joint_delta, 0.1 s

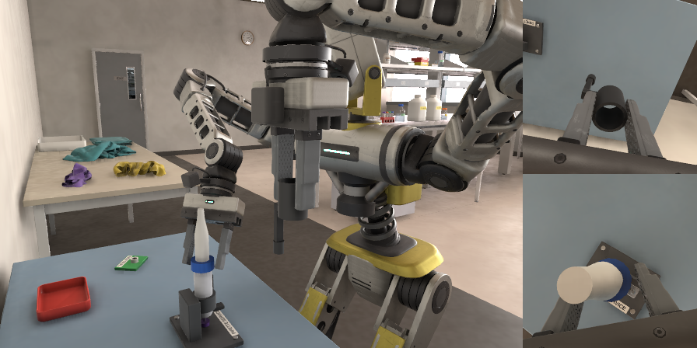R joints 123 24 -125 118 -102 42 64, 442 -26 909, 41 28 -87, 57 -82 0, 56. L joints 136 37 -123 75 -56 98 -159, 484 261 1104, 0 0 -100, 15 99 0, 32. Torso joints 334. Base. Camera 755 553 1208, -60 -77 -20, -79 61 0

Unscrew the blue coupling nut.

R461450562490454662769500 L500501500501500499500486 B500500500
